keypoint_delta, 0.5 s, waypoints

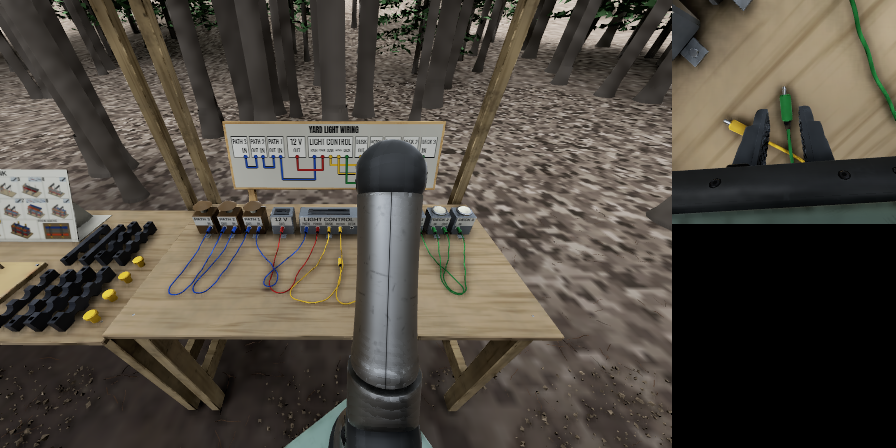R 168 606 624, 17 97 20, 76 0 -65, 26. Head -33 39. Camera 666, 0 63 78, 100 0 0

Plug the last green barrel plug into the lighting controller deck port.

R502544499500501500500501500 E499500
